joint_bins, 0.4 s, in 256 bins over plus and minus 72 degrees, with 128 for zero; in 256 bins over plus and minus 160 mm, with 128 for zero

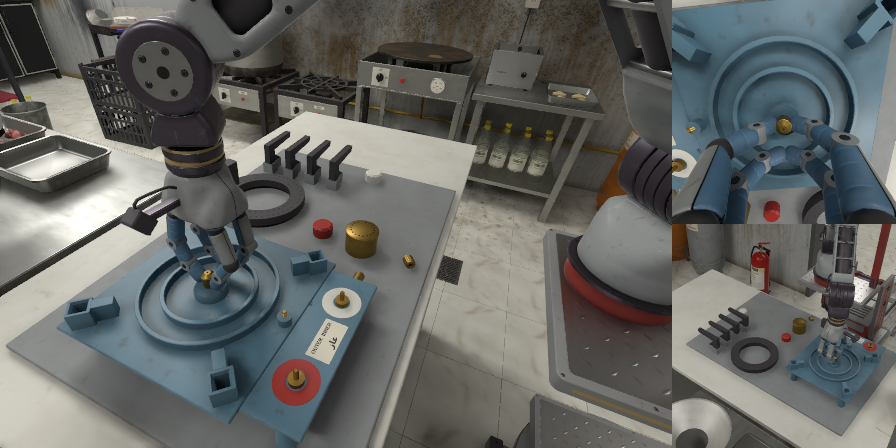R joints -30 37 89 0 53 33, 821 307 89, 0 0 -100, 100 -6 0, 11, tips 18 -14 146, 18 13 146, -18 7 144, -18 -5 143. Torso joints 400. Base. Camera 553 557 417, 31 -74 -59, -91 -41 4

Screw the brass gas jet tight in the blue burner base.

126 127 130 129 128 215 0 128 128 128 128 128 128 128 128 128 128 128 128 128 128 128 128
